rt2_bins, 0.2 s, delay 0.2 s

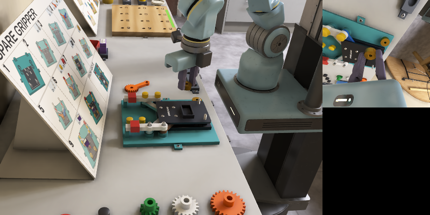R 391 310 931, 0 0 -100, -85 -53 0, 25. Camera 583 1030 1337, -14 -82 -55, -99 12 7

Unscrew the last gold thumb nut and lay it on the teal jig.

0 131 127 115 128 128 96 195
